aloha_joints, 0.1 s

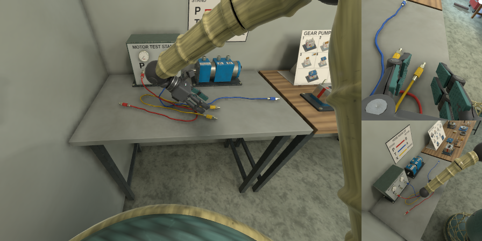R joints 134 -9 52 99 114 98 156, 640 76 934, 21 -77 -61, -97 -26 -1, 50. Torso joints 469. Camera 129 22 1321, 69 21 -70, 29 -96 0
[2.337, -0.153, 0.904, 1.725, 1.996, 1.714, 2.715, 0.45, 0.469]

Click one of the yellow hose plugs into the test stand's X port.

[2.329, -0.146, 0.892, 1.741, 1.993, 1.700, 2.732, 0.45, 0.469]
